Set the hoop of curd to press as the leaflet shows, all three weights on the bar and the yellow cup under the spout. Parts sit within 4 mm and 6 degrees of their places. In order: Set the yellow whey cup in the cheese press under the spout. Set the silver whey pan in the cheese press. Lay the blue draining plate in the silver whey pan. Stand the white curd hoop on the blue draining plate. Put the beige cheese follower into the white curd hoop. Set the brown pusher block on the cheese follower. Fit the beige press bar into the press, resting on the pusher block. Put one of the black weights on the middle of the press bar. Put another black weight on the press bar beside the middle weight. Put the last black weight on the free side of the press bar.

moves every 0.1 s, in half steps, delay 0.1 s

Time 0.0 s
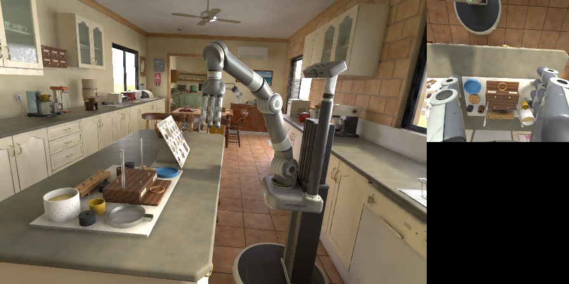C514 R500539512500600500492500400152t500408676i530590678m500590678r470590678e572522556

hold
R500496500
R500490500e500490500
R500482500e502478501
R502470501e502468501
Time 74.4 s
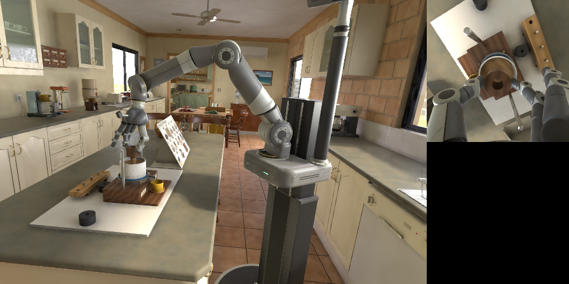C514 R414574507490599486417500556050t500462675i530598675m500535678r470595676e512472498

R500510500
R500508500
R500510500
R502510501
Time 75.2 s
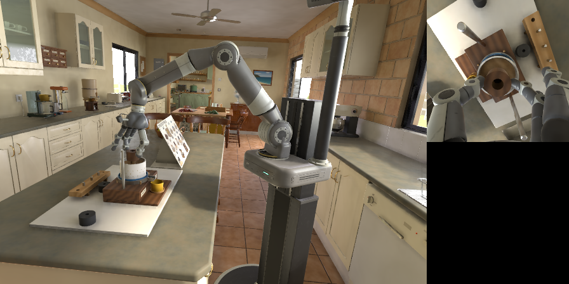C514 R414579507490599486418500557050t500462675i530598675m500535678r470595676e510473498

R499508502
R500510500
R500510500
R500508500
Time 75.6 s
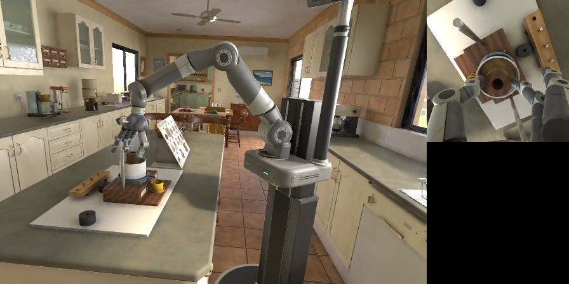C514 R414581507490599486417500557050t500462675i530598675m500535678r470595676e509474498

R500508500
R500510500
R501508498
hold
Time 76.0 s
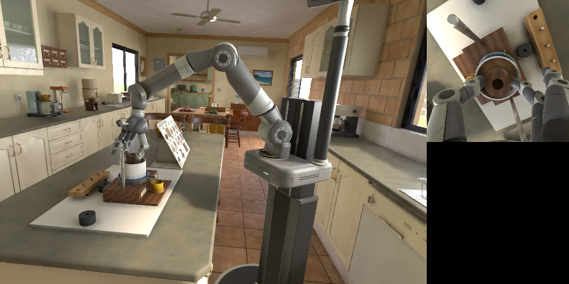C514 R414583507490599486418500557050t500462675i530598675m500535678r470595676e509474498

hold
R500500500
hold
Rt500508499m500488498
Rt500501500m500499500
Rt500498500m500501500
Rt500497500m500502500
Rt500496500m500503500
Rt500494500i500508496m500506500r500508496
Ri500515491r500517491
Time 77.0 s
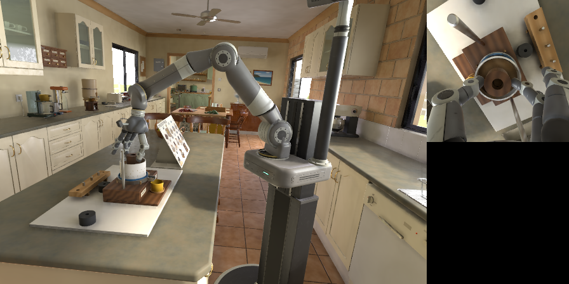C514 R414583507490599486418500557056t500459676i530598675m500538678r470595676e509474498

Rt500497500i500519488r500520487
Ri500515489r500519487
Ri500510492r500511491
R500492500i500508493r500509493
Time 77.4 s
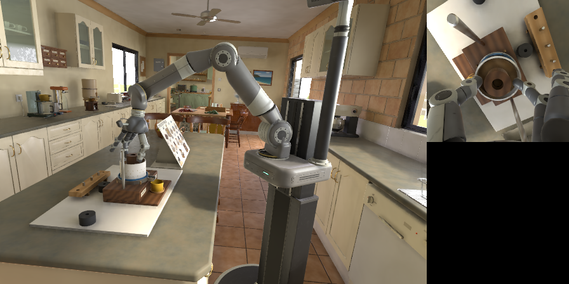C514 R414583507490599486418500557065t500455676i530616664m500543678r470615665e509475498

R500478500
R493458502499502502500t500508500i500504496m500492500r500505495
R482440503499504502500t500512500i500502498m500488500
R456446505497506503500t500512500m500488500r500502498
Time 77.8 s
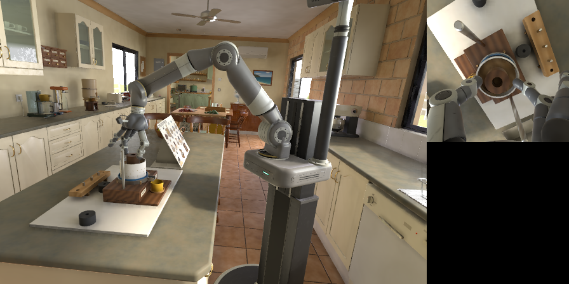C514 R413578507490598485418500557063t500456676i530623658m500542678r470623659e510473498

R425474508496508505500t500512500m500488500
R409506509495510506500t500512500m500489500
R404528511495512506500t500504499i500499501m500494499r500503497
R409540509495512509500t500502500i500501500m500498500r500503497
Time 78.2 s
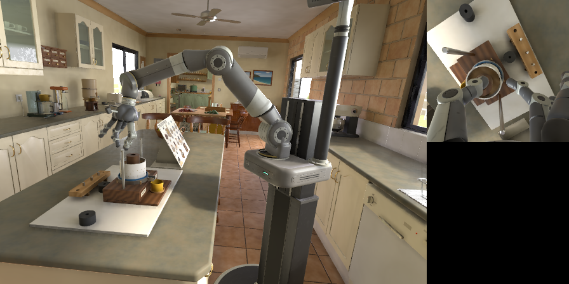C514 R399572508486598484421499562034t500470676i530624657m500527678r470622660e502480500

R411548509495512509500t500503499i500500501m500496499
R414554509497512510500t500509498i500495505m500488496r500501499
R418560510495512512500t500500501i500499501m500499500r500504496
R427566509495512512500t500505499i500499501m500493498r500502498
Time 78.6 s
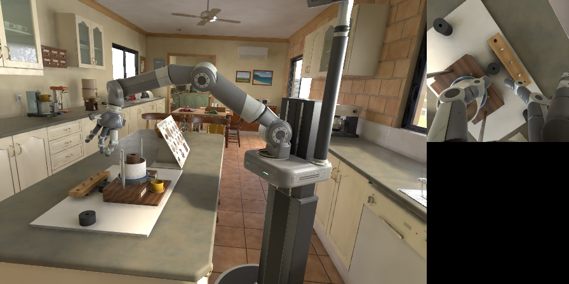C514 R379581510480596482427498569023t500474675i530624658m500520677r470620661e488497503

R437574507497512510500t500499501i500503497m500505502r500505495
R455574504497510510500m500504502r500505496
R475564502496508507500
R490542502i500504497
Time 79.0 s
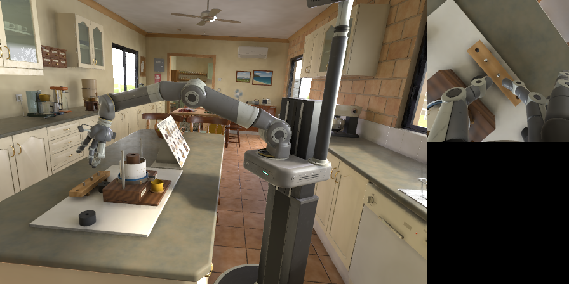C514 R366597511473595482433496574021t500476675i530622659m500520677r470620661e480513506

R497522500r500504496
Ri500503497
R500502500i500501499
Rr500504496
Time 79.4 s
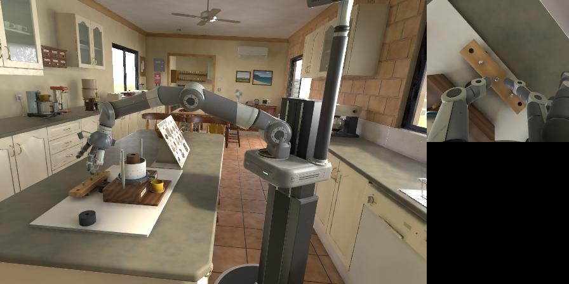C514 R364603511471594481435495575023t500476676i530625657m500522678r470622659e479515507

R500502500r500503497
hold
R501504498
R500514500
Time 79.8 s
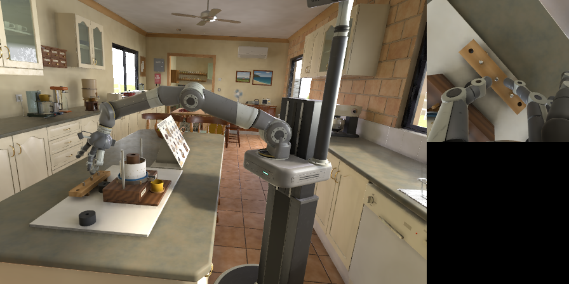C514 R364603511471594481435495576023t500476676i530625657m500522678r470621660e479515507

R500526500r500503497
R500536500
R500536500
R500528500r500503497
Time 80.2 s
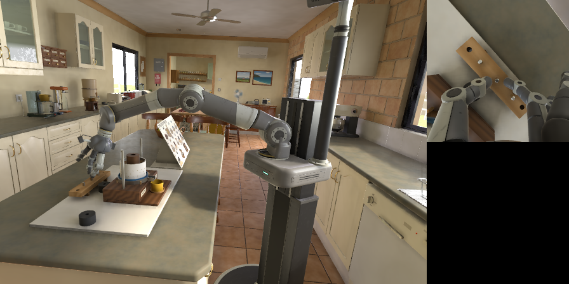C514 R364608511471594481435495575023t500476676i530625657m500522678r470620661e478518507

R500518500
Rr500503497
Rr500503497
Rt500503501m500496500r500507494
